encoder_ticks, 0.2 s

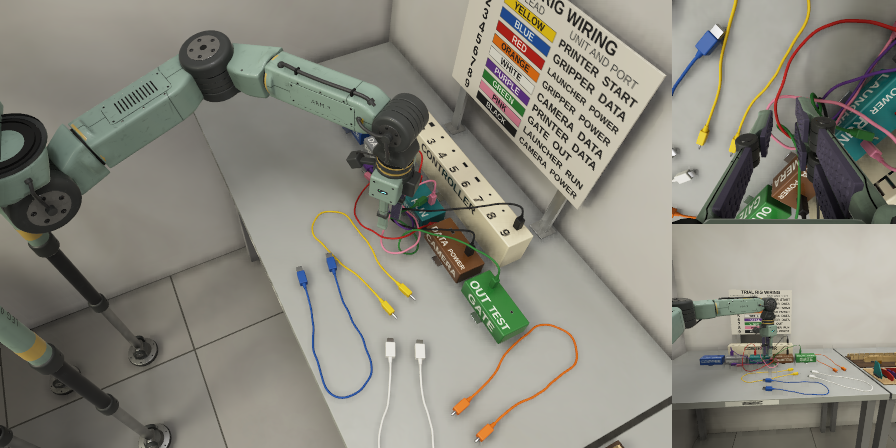R joints -25 101 89 78 -101 -94 -6, 804 -143 102, 0 1 -100, 72 69 0, 22. Torso joints 592. Base. Camera 523 -655 896, 19 54 -82, 94 -33 0
1758,3199,3061,2933,904,982,1976,22,592,0,0,2048

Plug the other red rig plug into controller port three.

1753,3188,3066,2947,915,995,1943,22,592,0,0,2048
